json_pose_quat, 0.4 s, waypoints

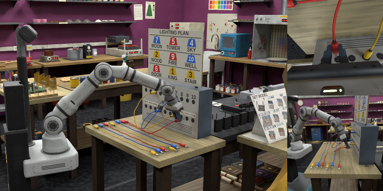R 762 -172 970, 42 10 -90, -23 97 0, 16. Base. Camera -300 -2013 1587, 40 89 -22, 91 -41 0
{"arm": {"position": [0.762, -0.172, 0.970], "rotation": [0.217, -0.115, 0.969, 0.025], "gripper": 0.016}, "base": [0.000, 0.000, 0.000]}

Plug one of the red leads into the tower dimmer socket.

{"arm": {"position": [0.784, -0.163, 0.966], "rotation": [0.217, -0.123, 0.968, 0.027], "gripper": 0.000}}
